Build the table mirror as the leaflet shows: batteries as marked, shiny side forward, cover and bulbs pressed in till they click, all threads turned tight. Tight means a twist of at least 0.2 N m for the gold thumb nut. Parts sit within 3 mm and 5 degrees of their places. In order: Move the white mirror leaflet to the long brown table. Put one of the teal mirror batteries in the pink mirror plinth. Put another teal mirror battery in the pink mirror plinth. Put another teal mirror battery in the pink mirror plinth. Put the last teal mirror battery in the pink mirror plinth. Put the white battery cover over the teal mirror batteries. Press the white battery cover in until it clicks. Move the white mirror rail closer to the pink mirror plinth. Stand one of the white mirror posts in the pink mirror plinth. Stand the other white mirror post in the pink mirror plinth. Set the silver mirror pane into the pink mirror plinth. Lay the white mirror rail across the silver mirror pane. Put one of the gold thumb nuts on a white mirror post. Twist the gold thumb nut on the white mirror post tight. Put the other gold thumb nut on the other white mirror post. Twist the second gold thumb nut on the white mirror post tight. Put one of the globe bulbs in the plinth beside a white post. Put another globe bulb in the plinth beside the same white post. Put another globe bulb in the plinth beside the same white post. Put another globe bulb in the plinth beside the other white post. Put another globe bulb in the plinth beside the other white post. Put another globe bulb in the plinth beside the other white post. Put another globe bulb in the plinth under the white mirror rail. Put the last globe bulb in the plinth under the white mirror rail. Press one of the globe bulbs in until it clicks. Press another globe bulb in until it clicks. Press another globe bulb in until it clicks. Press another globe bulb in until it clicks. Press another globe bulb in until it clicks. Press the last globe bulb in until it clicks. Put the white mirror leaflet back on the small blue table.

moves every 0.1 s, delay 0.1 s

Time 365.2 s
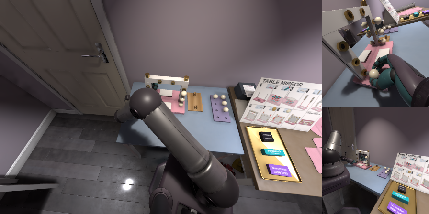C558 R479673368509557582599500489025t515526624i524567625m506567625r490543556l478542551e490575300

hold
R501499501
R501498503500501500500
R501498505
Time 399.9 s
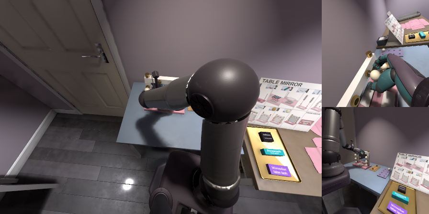C558 R518629367506556582600500493050t515514624i524579625m506580625r490541561l479540555e525537281

R500489485r500500502l500500502
R502483475499500500500t500504500i500499500m500499500r500499503l501499503
R507480470497499500500t501512499i500495500m500495500r500499501l501499501
R521483472492499500500t500504500i500498500m500499500r500499502l500500501
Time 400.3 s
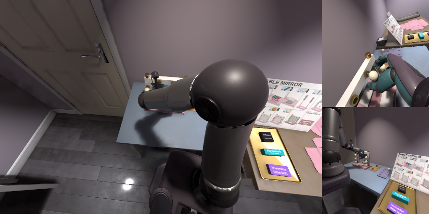C558 R518626362505557582600500493048t515516624i524579625m506579625r490541565l479539559e528534275

R540488479485497500500t501512498i499493499m500494499r500500499l500500499
R559497489479496500500t499496500i500500501m500500501r500500501l500500501
R570505500476495500500i500501501m500500501
R573512511476495499500
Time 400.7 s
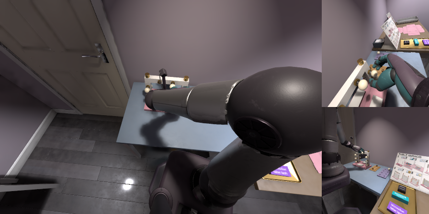C558 R531623356503570571600499497037t515523623i523575625m506575625r490540565l479539559e539529265

R572517519477495499500i500501500
R571520525478495498500
R570522529479494498500
R570523532480494498500
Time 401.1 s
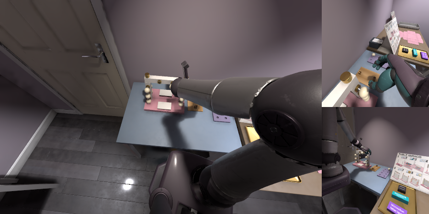C558 R554630362501586550600498503043t515518624i523577626m506576626r490540566l479539560e543530269

R569523533480493498500
R568524534480493498500e515519550
R568524534479492497500
R567526533478491497500
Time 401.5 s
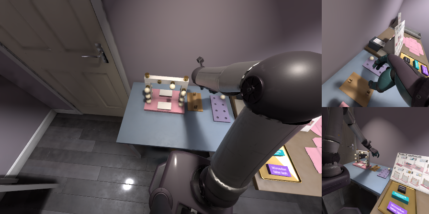C558 R577638372499596529599497511043t515518624i523577626m506576626r490540566l479539560e547536285

R567528532476490496500
R565533529474489495500
R564537526472488494500
R558541522471488494500
